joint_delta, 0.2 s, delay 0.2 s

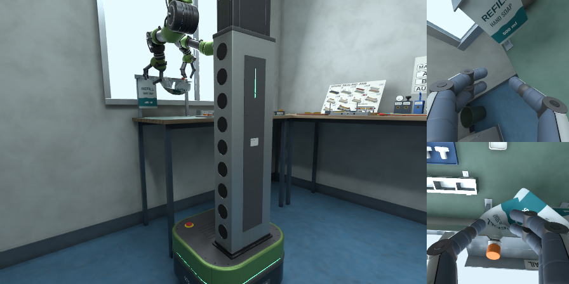R joints -20 18 95 -46 -107 -91, 580 -136 1110, 16 -3 -99, -13 99 -5, 35, tips 0 -27 145, 12 26 147, -12 25 146. L joints -5 -20 121 18 -80 44, 464 183 1047, 73 15 -66, -39 -70 -59, 32, tips 0 25 146, 12 -24 147, -12 -24 147. Torso joints 836. Base. Camera -779 665 864, 79 -59 -15, -60 -80 -1

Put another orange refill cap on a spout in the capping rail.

R468369549516559497501t500500500i500500500m500500500 L500501499500500500499i500500499m500500500 B500500500
